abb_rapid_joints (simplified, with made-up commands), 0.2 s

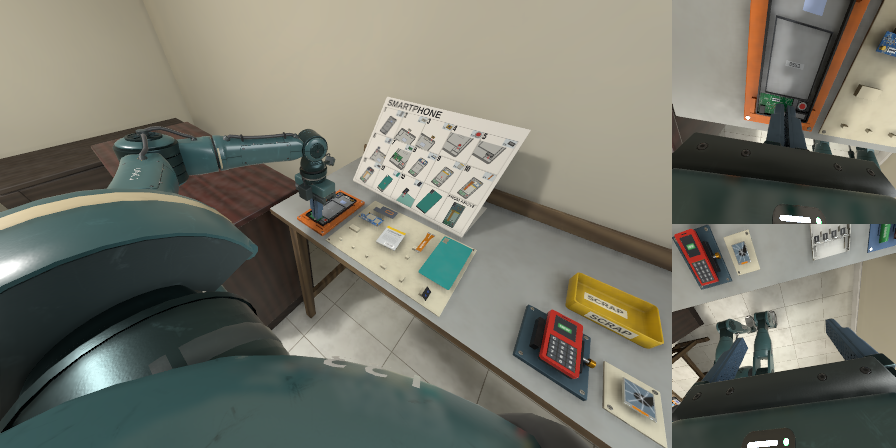R joints 113 77 -81 119 -69 114 -133, 330 -340 259, 0 0 -100, 0 -100 0, 110. L joints 73 75 -81 95 85 -83 20, 431 438 29, 0 -1 -100, 0 -100 1, 3. Torso joints 351. Base. Camera 91 56 460, 54 49 -68, 67 -74 0
T_ROB_R: MoveAbsJ [112.7,76.8,-81.4,119.1,-69.2,113.7,-132.9], v10, fine, tool0;
T_ROB_R: g_MoveTo 110.0;
T_ROB_L: MoveAbsJ [72.7,75.2,-80.8,95.4,85.3,-82.7,20.1], v10, fine, tool0;
T_ROB_L: g_MoveTo 3.0;
Set_torso [351.0];
Set_base [0.0,0.0,0.0];

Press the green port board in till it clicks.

T_ROB_L: g_MoveTo 0.0;
Set_base [-0.1,-0.1,0.0];
